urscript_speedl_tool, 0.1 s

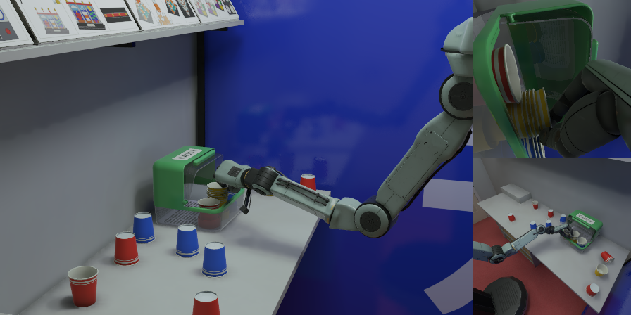R -27 623 1939, -3 57 82, -83 -47 30, 0, tips 19 45 148, 22 64 150, 8 53 78, -13 51 69. Base. Camera 742, 0 26 97, 100 -1 0

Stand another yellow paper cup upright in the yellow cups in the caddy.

speedl(in_tool([0.000, 0.007, -0.002, 0.00, 0.00, 0.00]), a=5)
rq_move(255)
set_thumb([0.005, -0.009, 0.000])
set_index([0.000, 0.013, 0.001])
set_middle([0.000, 0.000, 0.000])
set_ring([0.000, 0.000, 0.000])
set_base([0.000, 0.000, 0.00])
